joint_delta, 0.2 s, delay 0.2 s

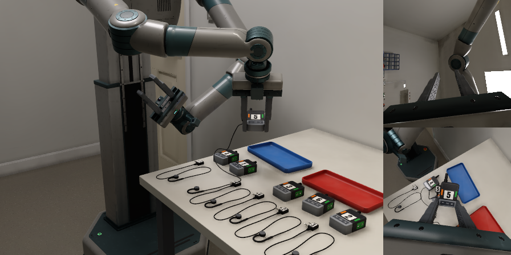R joints 68 13 -73 58 -95 88 -92, 680 -36 147, -23 25 -94, 72 69 1, 49. L joints 50 3 -123 82 -106 -79 81, 416 -222 247, 27 -71 65, 12 69 71, 49. Torso joints 834. Camera 1460 -879 529, -75 58 -32, 62 78 -2

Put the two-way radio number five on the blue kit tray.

R499399424490391458468490 L501500500501500500500500
